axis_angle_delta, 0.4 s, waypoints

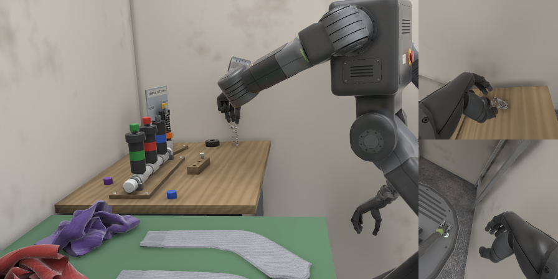R 59 -280 477, 0 0 -100, 100 0 0, 40, tips 15 20 124, 21 74 126, 4 75 125, -12 75 122, -28 77 109. L 520 -158 898, 0 0 -100, -78 63 0, 39, tips 15 -20 125, 24 -74 126, 6 -73 125, -10 -40 66, -21 -39 59. Base. Camera -281 1353 1180, 51 -84 -20, -86 -51 -6

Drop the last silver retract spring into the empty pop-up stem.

right position: 0.0 0.0 0.0; gripper: 4.0; thumb: 0.0 0.0 0.0; index: 0.0 0.0 0.0; ring: 0.0 0.0 0.0; little: 0.0 0.0 0.0
left position: 0.0 0.0 -1.0; rotation: -0.08 -0.08 -0.99 1.2; gripper: 2.8; thumb: 0.0 -0.6 0.0; index: 0.0 0.7 0.0; middle: 0.1 0.5 0.0; ring: 0.0 0.0 0.0; little: 0.0 0.0 0.0
base: 0.0 0.0 0.0
